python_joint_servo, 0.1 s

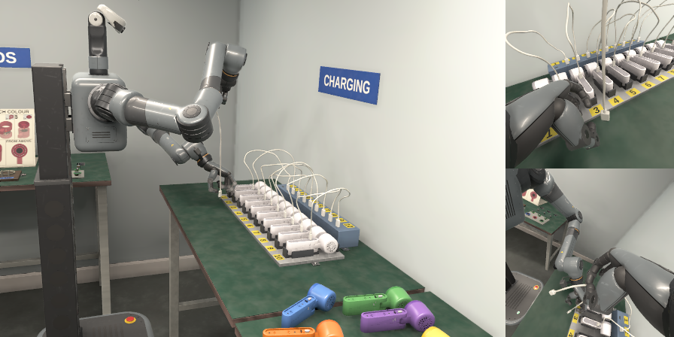R joints 59 59 -22 118 115 -93 -6, 441 -90 395, -18 -3 -98, 11 99 -5, 0, tips 18 39 108, 24 50 109, 6 45 64, -14 43 56. L joints 41 43 -76 114 13 -50 98, 490 -60 62, -7 -46 -89, -99 12 1, 15, tips 17 -24 108, 26 -69 109, 6 -44 75, -13 -40 66. Torso joints 683. Base. Camera -13 -1729 627, 34 91 -25, 94 -34 5
right.servo_j([1.034, 1.031, -0.379, 2.063, 2.009, -1.627, -0.107])
right.gripper.move(0.000)
right.move_thumb(0.018, 0.039, 0.108)
right.move_index(0.024, 0.050, 0.109)
right.move_middle(0.006, 0.045, 0.064)
right.move_ring(-0.014, 0.043, 0.056)
left.servo_j([0.714, 0.749, -1.328, 1.988, 0.222, -0.875, 1.714])
left.gripper.move(0.015)
left.move_thumb(0.017, -0.024, 0.108)
left.move_index(0.026, -0.069, 0.109)
left.move_middle(0.006, -0.044, 0.075)
left.move_ring(-0.013, -0.040, 0.066)
torso.move(0.683)
base.move(0.000, 0.000, 0.000)

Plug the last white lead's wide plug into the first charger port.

right.servo_j([1.034, 1.031, -0.379, 2.063, 2.009, -1.627, -0.106])
right.move_thumb(0.020, 0.055, 0.098)
right.move_index(0.023, 0.035, 0.098)
right.move_ring(-0.013, 0.043, 0.057)
left.move_index(0.026, -0.069, 0.108)
left.move_ring(-0.013, -0.040, 0.067)
